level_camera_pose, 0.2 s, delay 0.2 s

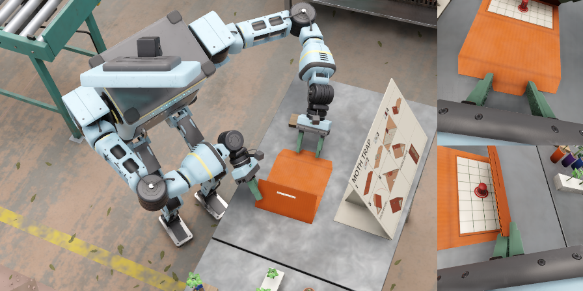R -101 1748 1034, 37 68 -63, -34 -53 -78, 1. L 76 1772 1213, -27 73 -63, -92 0 40, 59. Base. Camera 1787, -11 81 58, 99 13 0
R475937508537568437466447422001 L519943553473573437408500540059 B500500500

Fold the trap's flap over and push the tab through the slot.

R475937508537568437466447422000 L518935551481588456408500540054
